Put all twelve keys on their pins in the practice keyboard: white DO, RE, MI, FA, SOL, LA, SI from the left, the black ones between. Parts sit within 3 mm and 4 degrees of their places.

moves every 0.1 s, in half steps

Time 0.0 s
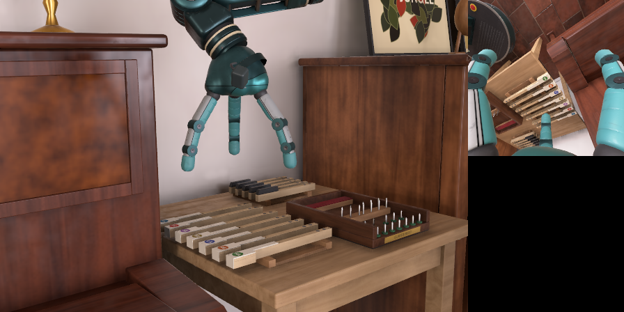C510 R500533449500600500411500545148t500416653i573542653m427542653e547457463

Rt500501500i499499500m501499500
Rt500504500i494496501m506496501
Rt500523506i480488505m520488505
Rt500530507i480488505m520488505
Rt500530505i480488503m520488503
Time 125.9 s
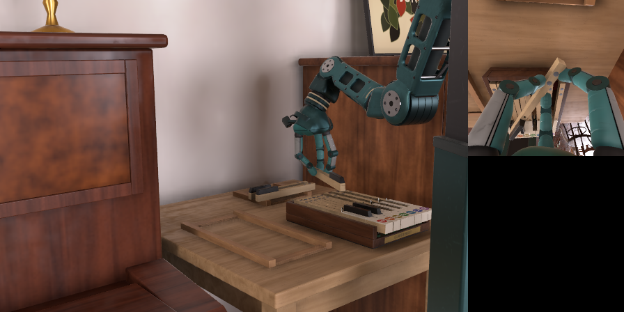C510 R551565573509600500597491523027t500491653i524514653m475514654e588520520

R537504399502426514500
R533508414501436511500
R522514441499458507500
R512516469496480502500
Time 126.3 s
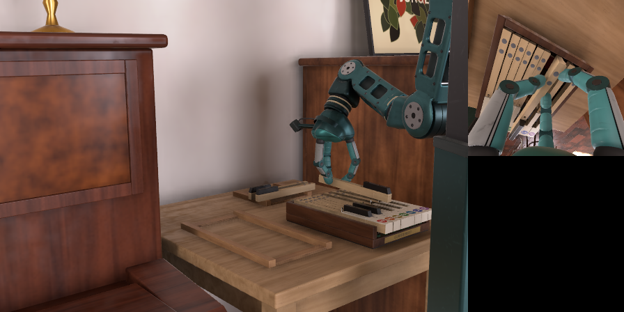C510 R556567557500600504581497558027t500491653i524514653m475514654e594525506

R503512490
R501506498498498499500
R500502500
hold
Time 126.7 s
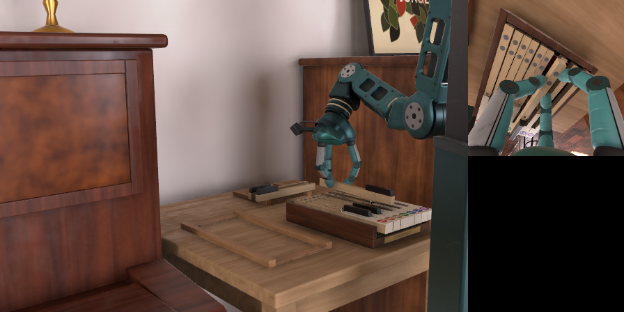C510 R557568557501600503580497560027t500491653i524514653m475514654e595525506

hold
R500506500501500498500
R500512500504500495500
R498514499
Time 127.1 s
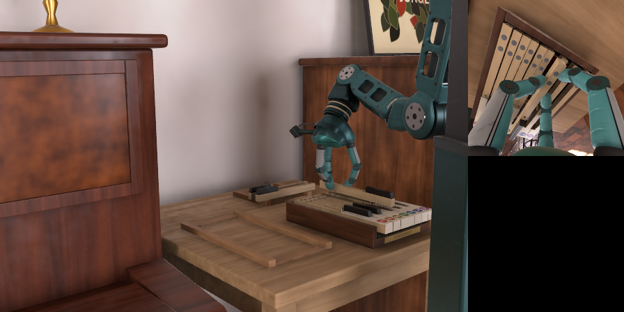C510 R557570557503600505580495560027t500491653i524514653m475514654e594525505

R500512500
R500512500
R500512500502500501500
R501512498505500504500
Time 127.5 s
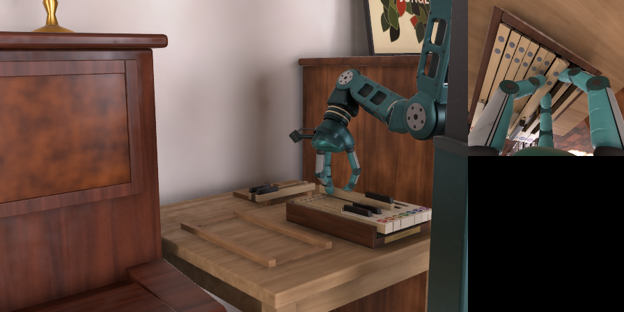C510 R557573557502600506580495560027t500491653i524514653m475514654e595525505

R501510498505500504500
R501506498503500502500
hold
hold
hold
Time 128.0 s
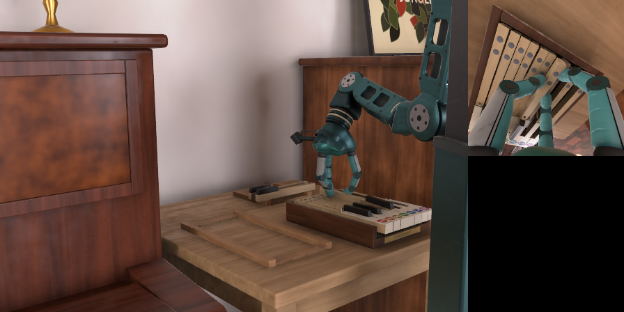C510 R557574556501600508580495560027t500491653i524514653m475514654e596526502

Rt500496499i505503500m495503500
Ri504502499m496502499
Rt500496499
Rt500496499i505503500m495503500
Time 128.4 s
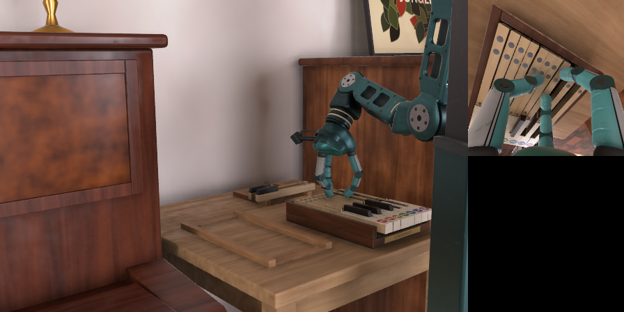C510 R557574556501600508580495560036t500487651i528516652m472516653e596526502

Rt500494500i503502500m497502500
Rt500494501i502501500m499501500
hold
hold
hold
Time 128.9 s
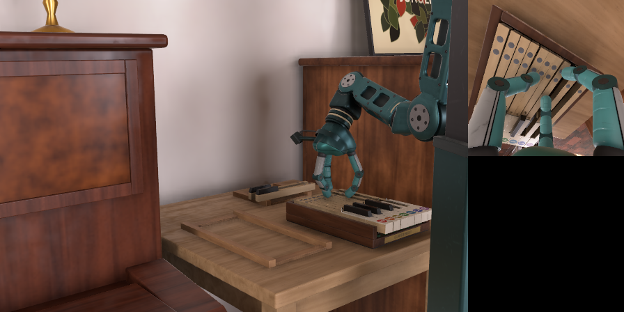C510 R557574556501600508580495560044t500480652i531518652m470518653e596526502

R500490503500502500500
R498480509500506500500
R492474527500522497500
R484474549498540496500
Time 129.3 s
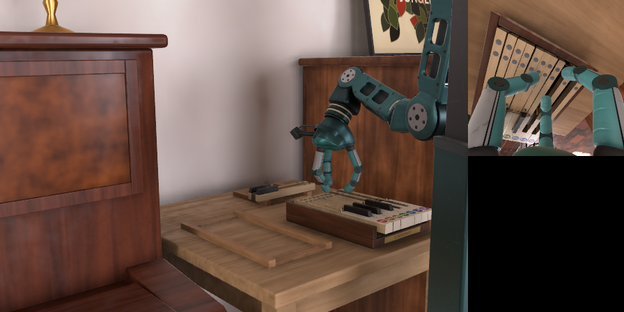C510 R556570559502600507584494554044t500480652i531518652m470518653e595525505

R477482577497562495500
R471494597495580496500
R469498606496588499500
R469500606496588502500
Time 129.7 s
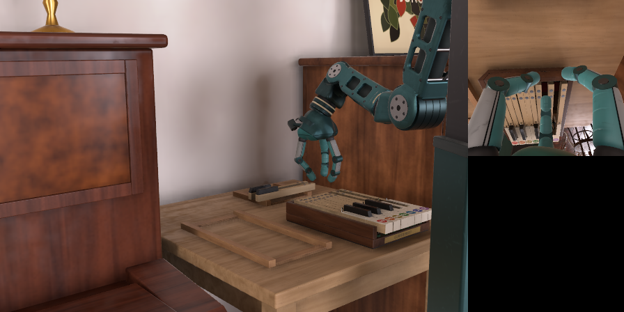C510 R551568581507600499600493495044t500480652i531518652m470518653e588520522

R469500606499586504500
R468502607501584506500
R468506607502580507500
R470514604506572505500
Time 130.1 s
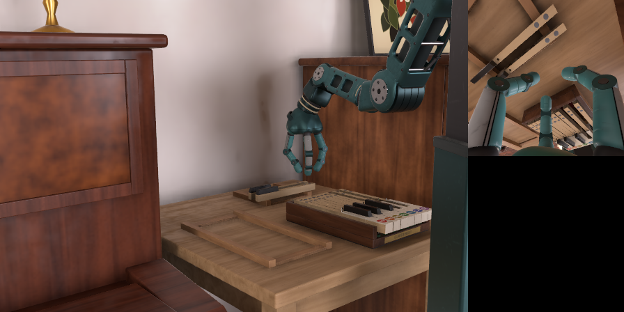C510 R545569601503600495583495445044t500480652i531518652m470518653e583513533

R474522587508558503500
R480528566509542502500
R490526538509524502500
R496520515
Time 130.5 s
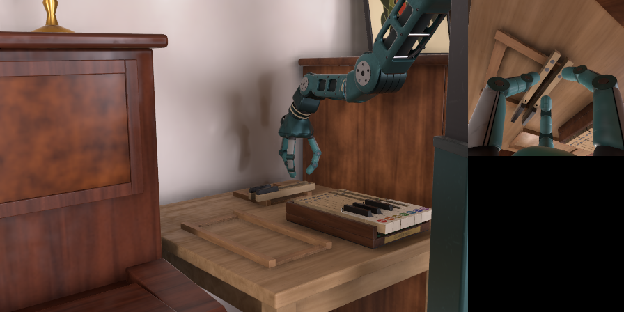C510 R542574616500600499561499421044t500480652i531518652m470518653e578505542

R499512502503502500500
R500504500
hold
hold
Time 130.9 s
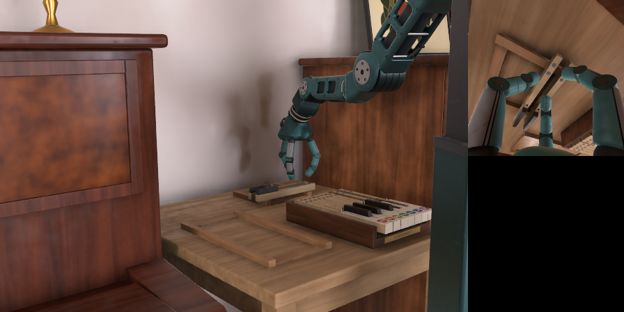C510 R541575616500600500560500420044t500480652i531518652m470518653e578505542

R499516502
R498530503
R498532503
R499524502
